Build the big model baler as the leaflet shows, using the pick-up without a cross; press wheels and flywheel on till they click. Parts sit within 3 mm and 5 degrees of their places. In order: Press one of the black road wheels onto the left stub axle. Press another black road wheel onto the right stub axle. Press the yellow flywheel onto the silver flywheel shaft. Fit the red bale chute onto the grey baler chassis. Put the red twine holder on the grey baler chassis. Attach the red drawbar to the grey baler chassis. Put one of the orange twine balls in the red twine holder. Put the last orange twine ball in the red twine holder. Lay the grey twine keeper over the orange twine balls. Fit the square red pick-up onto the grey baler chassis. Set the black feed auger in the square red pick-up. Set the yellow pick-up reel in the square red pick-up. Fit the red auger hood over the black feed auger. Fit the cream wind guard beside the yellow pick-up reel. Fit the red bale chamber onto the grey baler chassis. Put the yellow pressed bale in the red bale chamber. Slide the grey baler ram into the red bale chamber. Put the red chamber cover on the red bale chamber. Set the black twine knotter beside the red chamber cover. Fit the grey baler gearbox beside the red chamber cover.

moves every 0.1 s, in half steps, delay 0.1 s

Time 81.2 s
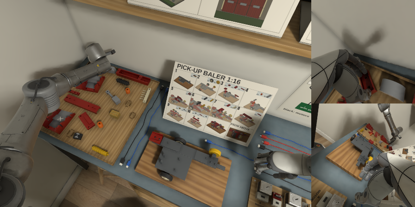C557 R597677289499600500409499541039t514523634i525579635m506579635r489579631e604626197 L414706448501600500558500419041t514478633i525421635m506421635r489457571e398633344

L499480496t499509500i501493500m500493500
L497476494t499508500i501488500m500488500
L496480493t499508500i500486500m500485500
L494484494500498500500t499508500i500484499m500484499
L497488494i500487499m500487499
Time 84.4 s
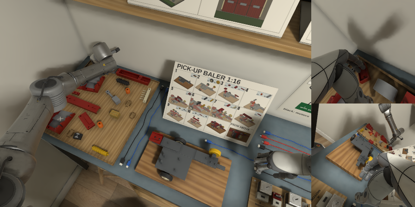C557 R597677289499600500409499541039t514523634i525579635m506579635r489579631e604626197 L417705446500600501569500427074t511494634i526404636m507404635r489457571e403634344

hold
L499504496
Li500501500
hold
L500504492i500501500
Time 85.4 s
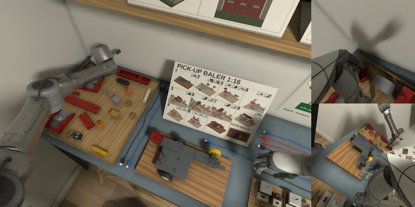C557 R597677289499600500409499541039t514523634i525579635m506579635r489579631e604626197 L419706443500600502569501427075t511494634i526401635m507404635r489457571e399634344

L509502480i499506501
L504502484
L504498490i499505500
L501492493i500505500
L499480496i500504500
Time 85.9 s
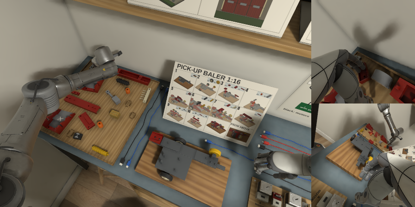C557 R597677289499600500409499541039t514523634i525579635m506579635r489579631e604626197 L421705441500600501568501427073t511494634i525406636m507404635r489457571e397634343

L492468500500502500500i500500499
L480468508500506500500i500497500
L472478514500510500500
L466486517499512499500
L464490518500510500500i500499500
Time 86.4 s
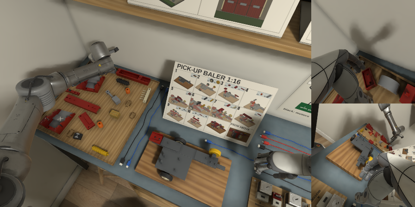C557 R597677289499600500409499541039t514523634i525579635m506579635r489579631e604626197 L416700444500600500564500423074t511494634i526404636m507404635r489457571e393631343

L472492514500508500500
L483494508500506500500
L493494501
hold
hold
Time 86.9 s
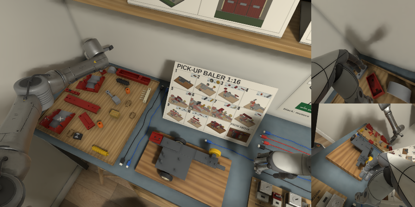C557 R597677289499600500409499541039t514523634i525579635m506579635r489579631e604626197 L412699446500600500560500420074t511494634i526404635m507404635r489457571e393630343

hold
L504514499
L508528500501502501500e534514506
L513538502
L510534501t500499500i500501500m500502500
L506524497t501496500i500505500m500505500
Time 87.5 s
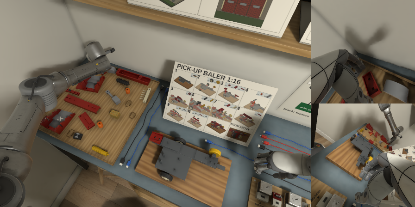C557 R597677289500600500409499541039t514523634i525579635m506579635r489579631e604626197 L413705447500600500560500420074t511494634i526404635m507404635r489457571e399633344

L501510496t501492500i500508500m500508500
Lt502490500i500510500m500505500
L500498494t501496500i500505500m500505500
L501498496t500494500m500504499
L500500497t501476497i499511499m500512498r500500497
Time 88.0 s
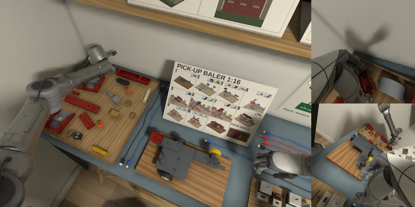C557 R597677289500600500409499541039t514523634i525579635m506579635r489579631e604626197 L414708447500600500560501420061t512489634i526411636m507411636r489457571e400634344

Lt504459490i498519497m500519495
Lt504454487i498522496m499521494r500500497
Lt504454486i498524495m499524493r500500497
L500498494t504458488i498523496m499523494r500500497
Lt503463491i499520497m500520495r500500497
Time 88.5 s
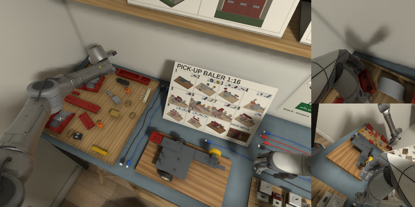C557 R597677289499600500409499541039t514523634i525579635m506579635r489579631e604626197 L414708447499600500560501420057t513486634i526412635m507412635r489456567e400634344

Lt502469494i499516498m500516497r500499497
L500494494t501477497i499512499m500512498r500499497
L504478490500502500500t501484498i499509499m499509498r500499497
L510458482500504500500t500487499i499507500m499507499r500499497
L522438462500508500500t501487499
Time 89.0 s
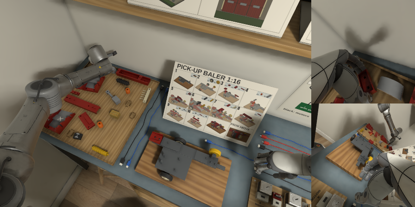C557 R597677289499600500409499541039t514523634i525579635m506579635r489579631e604626197 L415706446499600500559501419059t512487634i526412635m507412635r489455562e395632343

L533432442499512499500t501480497i499510499m500510498r500498499
L546438424499516499500t502469494i499515498m500515497r500499500
L554452413499518499500t503462491i499518497m500518495e442466487
L560468404499520499500t503462491e452468488
L564478400497522500500t503464492i498518497m499518496e466482488
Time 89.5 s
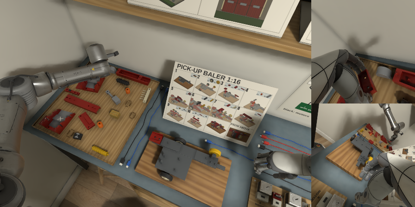C557 R597677289499600500409499541039t514523634i525579635m506579635r489579631e604626197 L425692429500600502549502413058t513487634i526413636m507412635r489454561e377623339

L566484399496522499500t502467493i498517497m499517496e475492488
L566484399496522499500t502470494i498515498m499515497r500500499e485494493
L564484397496522499500t502474496i499513499m499513498e490496496
L566486399497522500500t501477497i499511499m499511498e496498499
L566486399497522500500t501479497i499510499e500502500
